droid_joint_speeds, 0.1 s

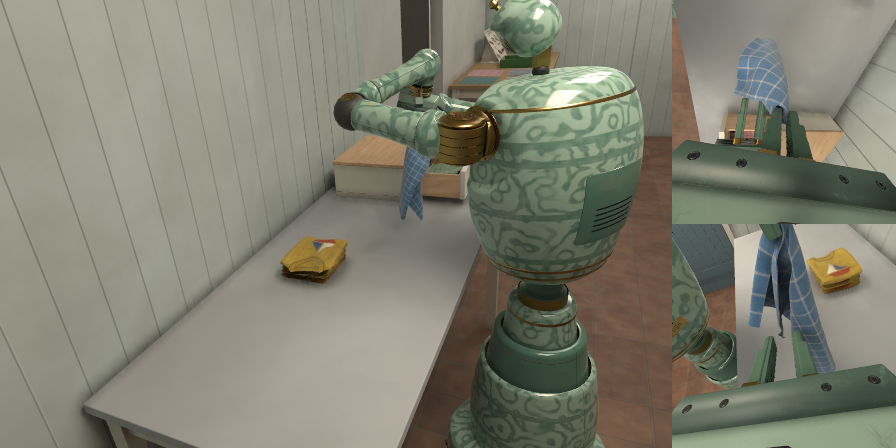R joints 72 18 -61 72 146 -102 -41, 473 19 1028, -43 70 -57, 85 52 0, 21. L joints 101 24 -76 108 130 -132 -103, 465 74 1127, 29 5 -96, 76 59 26, 8. Torso joints 344. Base. Camera -762 970 1558, 81 -40 -43, -48 -87 -9

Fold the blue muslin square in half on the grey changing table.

[0.00, 0.00, 0.00, 0.00, 0.00, 0.00, 0.00, 0.81, 0.00, 0.00, 0.00, 0.00, 0.00, 0.00, 0.00, 0.96, 0.000, 0.000, 0.000, 0.00]
